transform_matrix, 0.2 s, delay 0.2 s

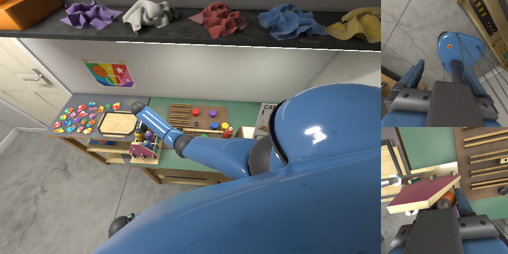R 634 -33 989, 15 -10 -98, -53 -85 0, 51. L 171 220 885, 0 0 -100, 5 -100 0, 94. Base. Head -28 58. Camera 91 -32 1741, 47 -25 -85, -47 -88 0
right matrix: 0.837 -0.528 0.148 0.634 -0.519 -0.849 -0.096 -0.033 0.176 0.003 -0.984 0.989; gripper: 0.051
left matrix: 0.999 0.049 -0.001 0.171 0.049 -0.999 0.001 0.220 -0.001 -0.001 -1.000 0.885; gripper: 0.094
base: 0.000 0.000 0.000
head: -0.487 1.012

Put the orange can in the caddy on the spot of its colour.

right matrix: 0.837 -0.527 0.148 0.634 -0.519 -0.850 -0.095 -0.033 0.176 0.003 -0.984 0.986; gripper: 0.066
left matrix: 0.999 0.049 -0.002 0.171 0.049 -0.999 0.001 0.220 -0.002 -0.001 -1.000 0.885
head: -0.489 1.011
